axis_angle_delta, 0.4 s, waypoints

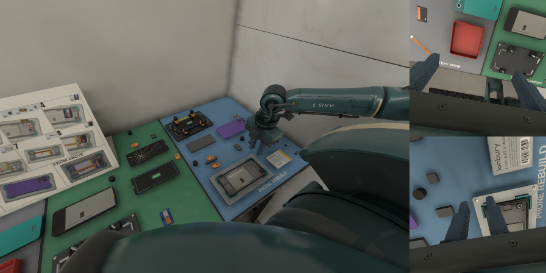R 312 -397 50, -1 0 -100, -100 0 1, 26. L 356 326 273, 0 0 -100, 0 -100 0, 110. Base. Head -32 45. Camera 98 -43 482, 60 -37 -71, -53 -85 0

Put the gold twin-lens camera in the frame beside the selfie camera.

right position: 15.3 -6.7 0.0; rotation: -0.58 -0.80 0.15 0.2
left position: 0.0 0.0 0.0
base: 0.0 0.0 0.0
head: 0.2 0.0
